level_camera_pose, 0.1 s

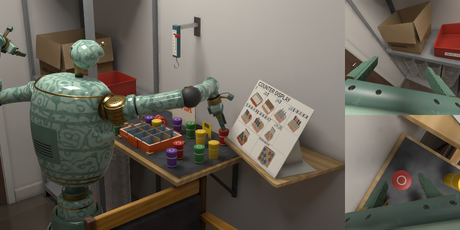R 245 916 2225, 35 94 -5, -14 0 -99, 72. L -847 610 2588, 19 41 89, 75 53 -40, 110. Base. Camera 1033, 0 36 93, 100 1 0
R561729806535594495486500401072 L288653897519541589575553460110 B500500500

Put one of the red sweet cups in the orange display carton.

R562735807535594495487500401072
